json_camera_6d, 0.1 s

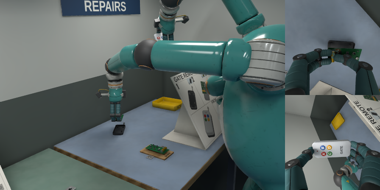R 81 -213 1073, -5 46 89, 26 87 -43, 89, tips 0 -55 146, 12 51 146, -12 51 146. L -108 108 1148, 3 96 29, 5 -29 96, 3, tips 0 11 129, 12 -9 130, -12 -9 130. Base. Camera 486, -3 -96 -28
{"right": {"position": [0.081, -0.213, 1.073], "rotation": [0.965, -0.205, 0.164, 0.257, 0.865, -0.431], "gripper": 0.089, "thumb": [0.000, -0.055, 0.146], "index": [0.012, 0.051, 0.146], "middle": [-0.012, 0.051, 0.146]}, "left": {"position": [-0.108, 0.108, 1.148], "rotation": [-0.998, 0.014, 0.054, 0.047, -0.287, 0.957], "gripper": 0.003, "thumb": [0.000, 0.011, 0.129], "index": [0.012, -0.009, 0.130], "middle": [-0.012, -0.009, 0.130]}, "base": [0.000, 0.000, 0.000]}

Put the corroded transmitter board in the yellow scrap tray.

{"right": {"position": [0.081, -0.213, 1.073], "rotation": [0.965, -0.205, 0.164, 0.257, 0.865, -0.431], "gripper": 0.074, "thumb": [0.000, -0.016, 0.141], "index": [0.012, 0.022, 0.144], "middle": [-0.012, 0.022, 0.143]}, "left": {"position": [-0.112, 0.109, 1.144], "rotation": [-0.999, 0.036, -0.040, -0.049, -0.294, 0.955], "gripper": 0.000, "thumb": [0.000, 0.000, 0.122], "index": [0.012, 0.001, 0.125], "middle": [-0.012, 0.001, 0.125]}, "base": [0.000, 0.000, 0.000]}
